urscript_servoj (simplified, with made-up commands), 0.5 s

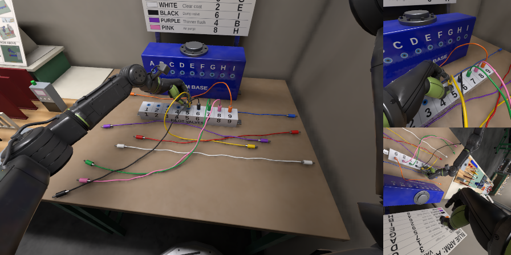R joints 124 14 -77 28 105 -96 -120, 634 -161 475, 80 -2 -60, -39 75 -54, 15, tips 15 26 124, 15 68 125, 6 44 74, -10 40 66, -21 39 60. L joints 71 13 -66 59 90 -51 15, 605 -65 69, -28 -51 -81, -87 50 -1, 0, tips 17 -36 124, 19 -59 126, 7 -45 63, -10 -43 56, -22 -42 51. Torso joints 388. Base. Head -8 49. Camera 101 -11 505, 65 -9 -75, -14 -99 0
right: servoj([2.1641, 0.2369, -1.3394, 0.4847, 1.8331, -1.6695, -2.0919])
right: rq_move(216)
right: set_thumb([0.015, 0.026, 0.124])
right: set_index([0.015, 0.068, 0.125])
right: set_middle([0.006, 0.044, 0.074])
right: set_ring([-0.010, 0.040, 0.066])
right: set_little([-0.021, 0.039, 0.060])
left: servoj([1.2313, 0.2265, -1.1581, 1.0232, 1.5702, -0.8978, 0.2546])
left: rq_move(254)
left: set_thumb([0.017, -0.036, 0.124])
left: set_index([0.019, -0.059, 0.126])
left: set_middle([0.007, -0.045, 0.063])
left: set_ring([-0.010, -0.043, 0.056])
left: set_little([-0.022, -0.042, 0.051])
set_torso([0.388])
set_base([0.000, 0.000, 0.0000])
set_head([-0.1403, 0.8474])

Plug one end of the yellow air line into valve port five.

right: servoj([2.1644, 0.2349, -1.3396, 0.4807, 1.8329, -1.6699, -2.0940])
right: rq_move(218)
right: set_thumb([0.016, 0.026, 0.124])
right: set_index([0.015, 0.067, 0.125])
right: set_ring([-0.010, 0.041, 0.066])
left: servoj([1.2207, 0.2261, -1.1600, 1.0214, 1.5678, -0.8924, 0.2485])
left: set_thumb([0.019, -0.063, 0.112])
left: set_index([0.021, -0.030, 0.112])
left: set_little([-0.021, -0.041, 0.051])
set_base([0.000, 0.000, -0.0004])
